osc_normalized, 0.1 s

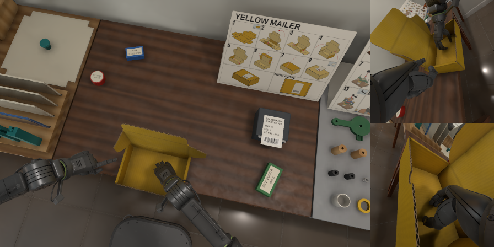R 422 -38 794, 0 0 -100, 68 74 0, 32, tips 14 18 104, 18 61 104, 4 65 104, -10 67 102, -23 68 92. L 399 196 906, 8 11 -99, -59 81 4, 0, tips 36 -67 75, 25 -123 79, 4 -30 61, -8 -28 55, -17 -29 51. Base. Camera 342 -141 1830, 28 6 -96, 20 -98 0

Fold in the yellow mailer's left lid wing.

[-0.001, -0.001, 0.018, 0.000, 0.000, 0.000, 0.01, 0.000, 0.000, 0.000, 0.000, 0.000, 0.000, 0.000, 0.000, 0.000, 0.000, 0.000, 0.000, 0.000, 0.000, 0.000, -0.053, -0.004, 0.008, 0.023, 0.038, 0.054, 1.00, 0.000, 0.000, 0.000, 0.000, 0.000, 0.000, 0.000, 0.000, 0.000, 0.000, 0.000, 0.000, 0.000, 0.000, 0.000, 0.000, 0.000, 0.000]
